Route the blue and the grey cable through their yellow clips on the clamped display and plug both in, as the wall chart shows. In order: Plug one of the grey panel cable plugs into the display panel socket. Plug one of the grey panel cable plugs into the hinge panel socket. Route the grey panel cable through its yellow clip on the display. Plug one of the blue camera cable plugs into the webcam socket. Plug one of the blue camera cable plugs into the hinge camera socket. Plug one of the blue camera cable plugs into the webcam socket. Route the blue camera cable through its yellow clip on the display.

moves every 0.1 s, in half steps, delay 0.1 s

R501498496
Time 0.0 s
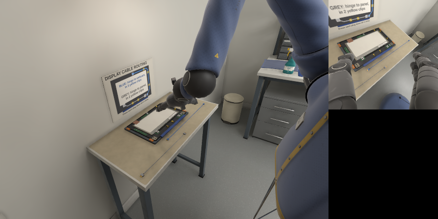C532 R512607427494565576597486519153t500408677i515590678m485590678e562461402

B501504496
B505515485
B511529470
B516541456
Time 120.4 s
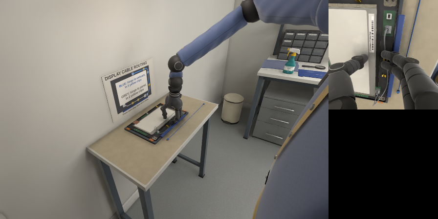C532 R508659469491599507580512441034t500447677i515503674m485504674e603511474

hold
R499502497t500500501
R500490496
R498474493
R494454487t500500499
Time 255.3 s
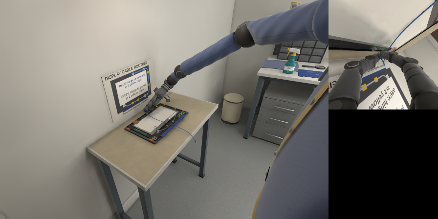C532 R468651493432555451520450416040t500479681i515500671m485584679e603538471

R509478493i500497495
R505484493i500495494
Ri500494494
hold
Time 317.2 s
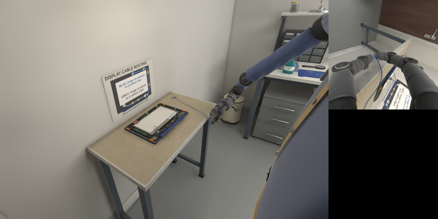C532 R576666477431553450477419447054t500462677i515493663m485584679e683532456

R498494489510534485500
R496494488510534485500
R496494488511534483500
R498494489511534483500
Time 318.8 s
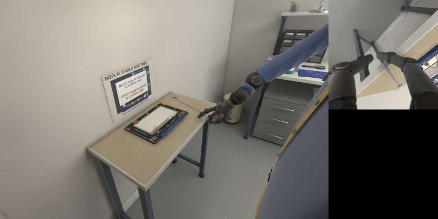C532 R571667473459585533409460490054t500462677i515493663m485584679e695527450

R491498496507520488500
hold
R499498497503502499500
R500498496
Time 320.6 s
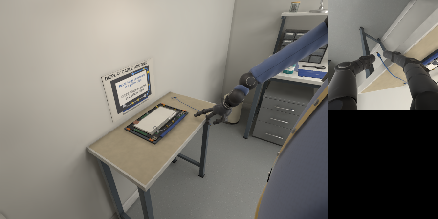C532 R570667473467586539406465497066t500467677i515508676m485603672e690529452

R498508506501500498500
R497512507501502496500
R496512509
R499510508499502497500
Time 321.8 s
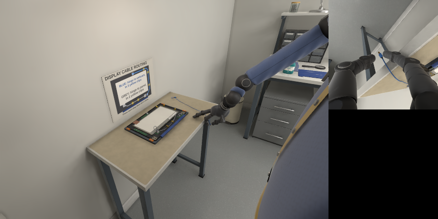C532 R570672478469587539406467498066t500467677i515508677m485603672e687532454

Ri500503502
hold
Ri500504501
Rt500512500i500502500
Rt500517500i500502499
Rt500517500i500502499
hold
Ri500503500
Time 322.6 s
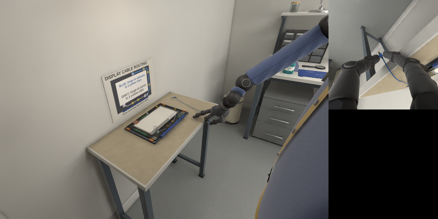C532 R570672478469587539406467498051t500482677i515507676m485603672e687532454

Rt500504499i500504502
Rt500504499i500505503
Rt500504498i500506504
Ri500505504
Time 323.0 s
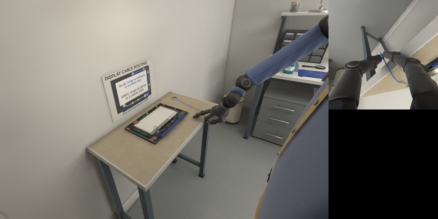C532 R570672478469587539405467498047t500487677i515508676m485603672e687532454

hold
Rt500499500i500503502
hold
hold
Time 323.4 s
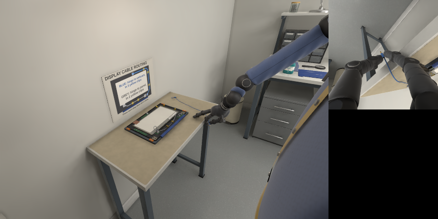C532 R570672478469587539406467498046t500488676i515510679m485603672e687532454

Rt500488499i500498496
Rt500487498i500500497
Rt500486498i500502497
Rt500498500i500503498
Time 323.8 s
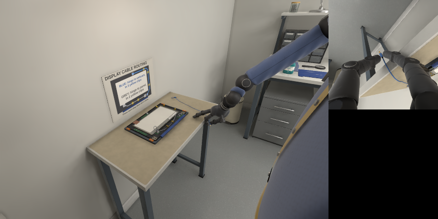C532 R570672478469587539406467498054t500479675i515507676m485603672e687532454

Rt500504501i500505500
Ri500506504
Rt500504501i500504504
Ri500500503
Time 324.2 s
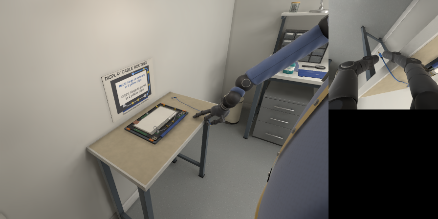C532 R570672478469587539405467498055t500478675i515507674m485603672e687532454

Ri500500503
Ri500500503
Ri500501503
Ri500502501
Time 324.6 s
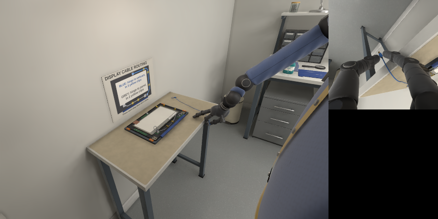C532 R570672478469587539406467498053t500480676i515507678m485603672e687532454

Ri500503499
R499498497i500505498
R498500499i500509499
R496500499i500509498
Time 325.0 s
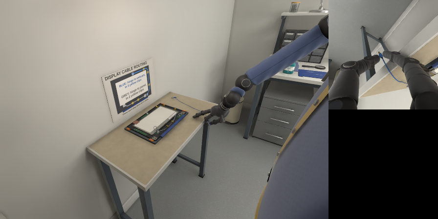C532 R570672478469587539405467498053t500480676i515507676m485603672e687532454

Ri500509500
Ri500510503
Ri500508505m500499501
Ri500503504
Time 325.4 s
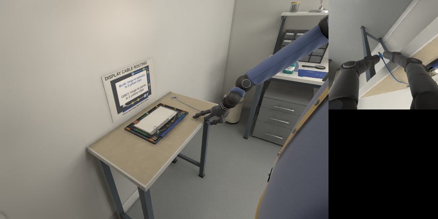C532 R570673478469587539406467498054t500480676i515508674m485604671e687532454

Ri500499503m500498502
Ri500489496m500498502
R498498499i500485491m500499501
Ri500487492m500499500
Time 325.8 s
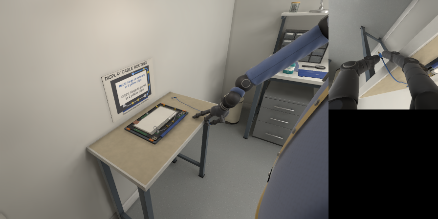C532 R569673478469587539406467498051t500480676i515503674m485603673e686532454

Rt500501499i500490494m500503497
Rt500504499i500492495m500506495
Rt500506498i500491494m500505495
Rt500509498i500491494m500500499
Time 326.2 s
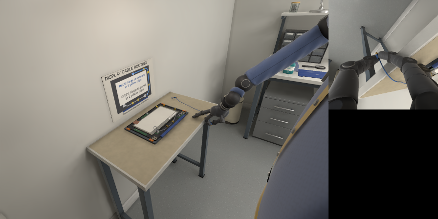C532 R569673478469587539406467498051t500478676i515496669m485607670e686532454

Rt500511497m500497503
Rt500513496m500496504
hold
hold
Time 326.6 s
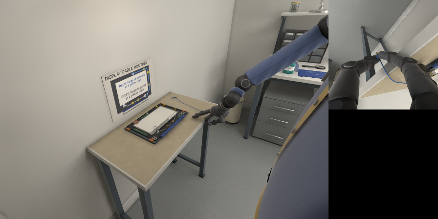C532 R569673478469587539405467498048t500481676i515496669m485605671e686532454

Rt500501498
Rt500502497m500498501
Rt500503495m500497501
Rt500507494
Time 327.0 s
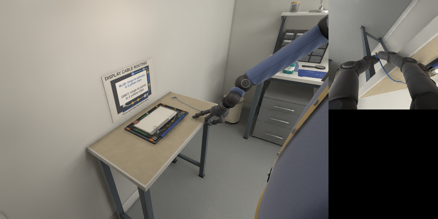C532 R569673478469587539406467498049t500478675i515494668m485604672e686532454

Rt500511494
Rt500516494
Rt500505503m500501500
Rt500507504
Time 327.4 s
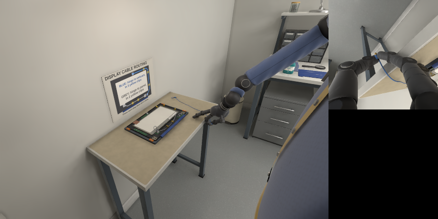C532 R569673478469587539406467498047t500479674i515494667m485603672e686532454

hold
hold
Rt500507500m500499501
Rt500507500i500494496m500498501
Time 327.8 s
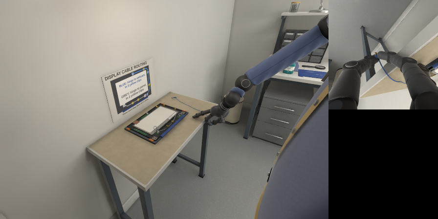C532 R569673478469587539406467498048t500479679i515494668m485604672e686532454

Rm500497502
hold
hold
hold
R505486493
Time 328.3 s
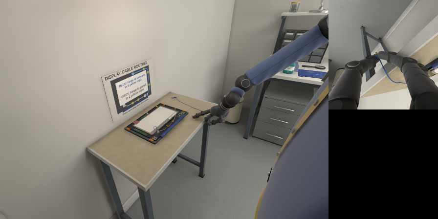C532 R569673478469587539406467498047t500480681i515495669m485603673e686532454

R506472490
R506464490502494501500
R502464490503486503500
R498464493502478505500
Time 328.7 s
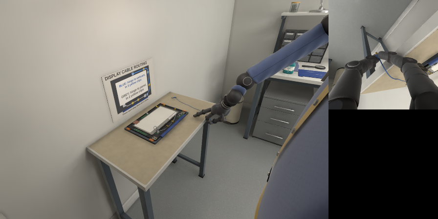C532 R570669477468586539406467496046t500480681i515495669m485602674e689530453

R494462493502472507500
R491462496503468510500
R489462496502464511500
R489462496504462512500
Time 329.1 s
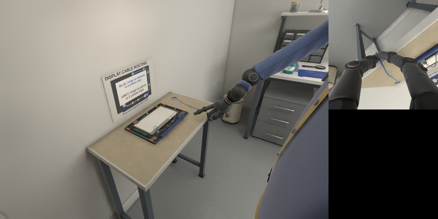C532 R569661476458584533409463479046t500480681i515495669m485602674e696525449

R489462496504462512500
R486464497502464511500
R478468500502464511500
R471472504503462510500
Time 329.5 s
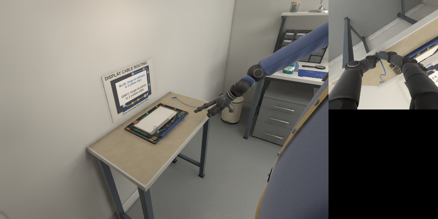C532 R566654475444580522422458455046t500480681i515495669m485602674e702521446

R464476505503462510500
R458478508502462511500
R457480507502462511500
R454480508503462510500e465510523
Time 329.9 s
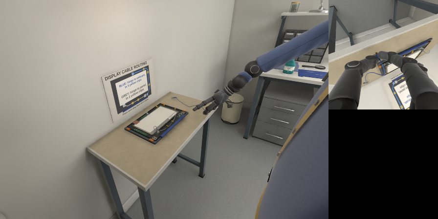C532 R559650476435575507440454435046t500480681i515495669m485602674e700521447

R454480508505464510500e459506527
R454482508505464510500e458512526
R454484508503464510500
R453486510503464510500
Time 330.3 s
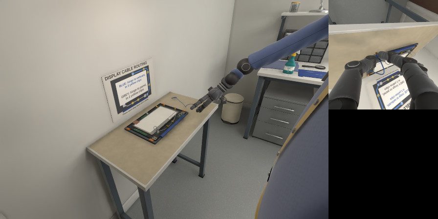C532 R549646478429570490463452421046t500480681i515495669m485602674e693523452

R450486513503464510500
R445492515503462510500
R442500516503462510500
R442506518503466510500
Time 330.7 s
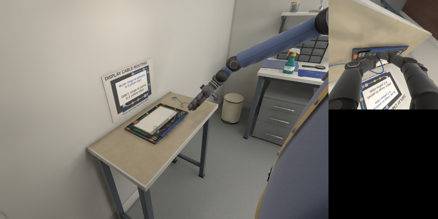C532 R539644480430565472489451413046t500480681i515495669m485602674e681527458

R443510519503468508500
R451514515504474506500
R458514514503482503500
R471518508501490503500
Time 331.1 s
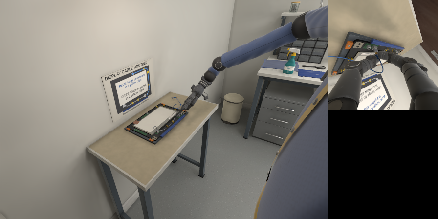C532 R527647484434562457512453413046t500480681i515495669m485602674e663532465

R481518505e457512511
R491512501
hold
hold
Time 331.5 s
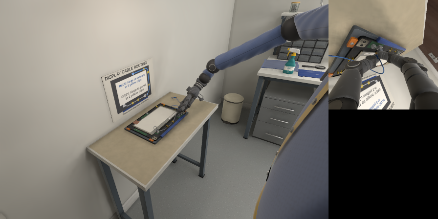C532 R522650486435561454517453413046t500480681i515495669m485602674e655533467

R501496498
hold
hold
hold
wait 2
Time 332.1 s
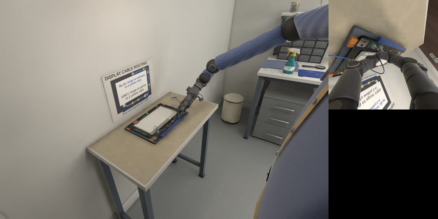C532 R522651486435561455517453413046t500480681i515495669m485602674e655534467

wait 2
R499500497498496495500
R498502499495494490500
R496504500494494487500
R496504500495494485500
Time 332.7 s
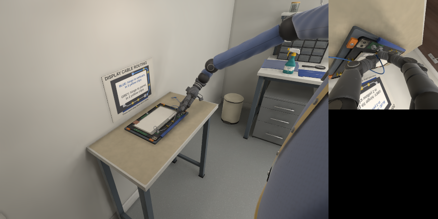C532 R522651486438562452517451414046t500480681i515495669m485602674e651533468

R498504499495494485500
R496502499494494487500
R499504497495496490500
hold
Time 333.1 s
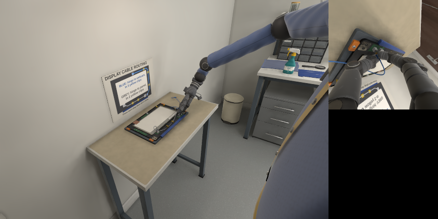C532 R522653487446565447515446417046t500480681i515495669m485602674e643532470

R501500498
hold
hold
hold
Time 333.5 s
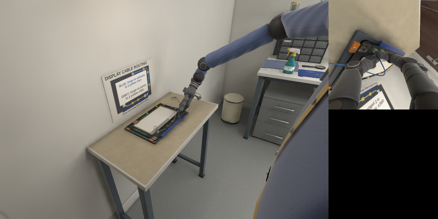C532 R522654487448566446515445418046t500480681i515495669m485602674e641532470

hold
R499498497
R499500497
R500500496
R500500496
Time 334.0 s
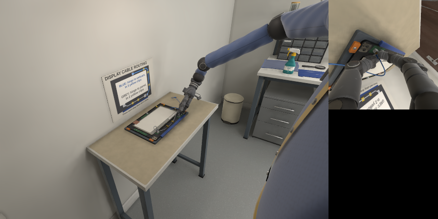C532 R522654487448566446515445418046t500480681i515495669m485602674e640532471

hold
hold
hold
hold
R499498497
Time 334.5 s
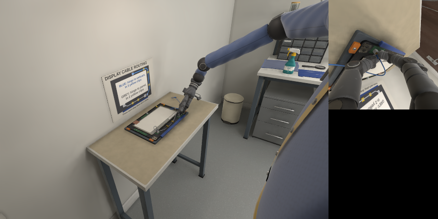C532 R522654486448566446515445418046t500481681i515495669m485602674e640532470

R497498497
hold
hold
hold
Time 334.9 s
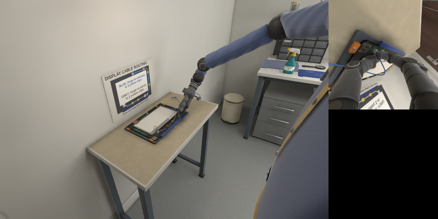C532 R521654486448566446515445418046t500481681i515496669m485602674e640532471

hold
hold
hold
R498496495
hold
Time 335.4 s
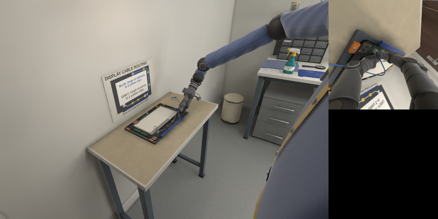C532 R521654486448566446515445418046t500481681i515496669m485602674e640532471

hold
hold
hold
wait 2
R498498495
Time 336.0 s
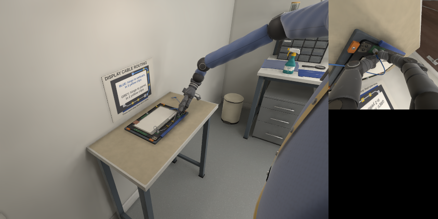C532 R521654486448566446515445418046t500481681i515495668m485602674e640532471

hold
hold
hold
hold
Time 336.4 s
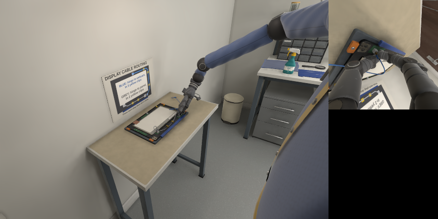C532 R521654486448566446514445418046t500480681i515495668m485602674e640532471

hold
R499498497
hold
R500500496
hold
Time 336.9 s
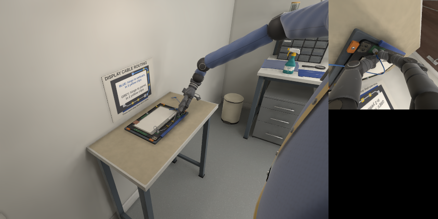C532 R521655486448566446514445418046t500481681i515495668m485602674e640532471

hold
hold
R501498498500500506500
R503498497498500512500
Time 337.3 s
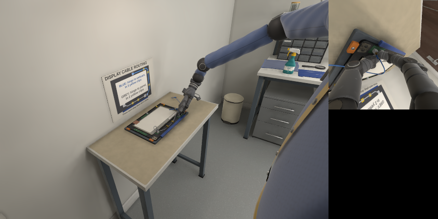C532 R521655486448566446515445418046t500480681i515495668m485602674e640533471

R505498498496500516500
R505498498496500516500
R503498497496502516500
R503498497497502514500
